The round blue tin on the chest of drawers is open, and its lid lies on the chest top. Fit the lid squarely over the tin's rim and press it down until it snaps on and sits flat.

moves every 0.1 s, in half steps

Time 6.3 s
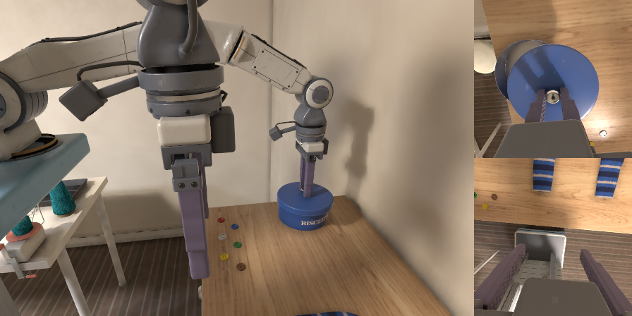C524 R488550309500600500511500401080e433442289 L540592400500600500511500401020e473499386

L513522570
L509524546
L506522528
L505516513
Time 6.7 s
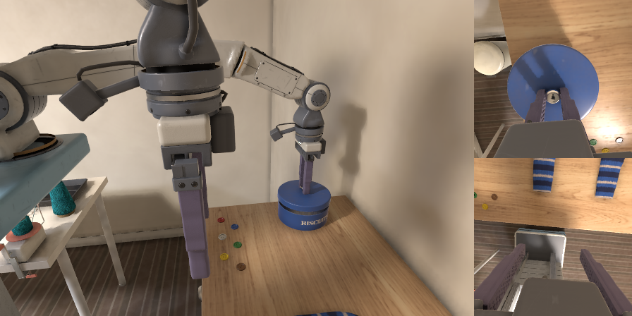C524 R488550309500600500511500401080e433442289 L541596408500600500511500401020e474508391

hold
hold
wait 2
L497504499
L497510499
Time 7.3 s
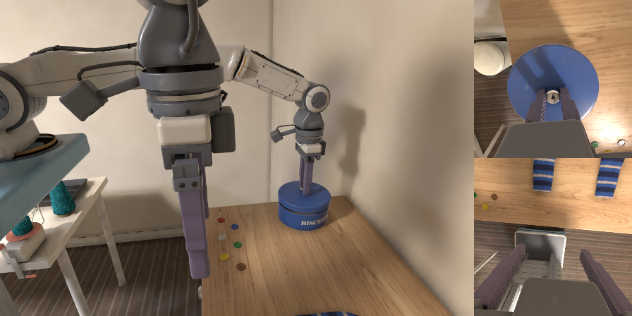C524 R488550309500600500511500401080e433442290 L542597408500600500511500401020e474509392

L497514499
L499516498
L500516500
L500516500
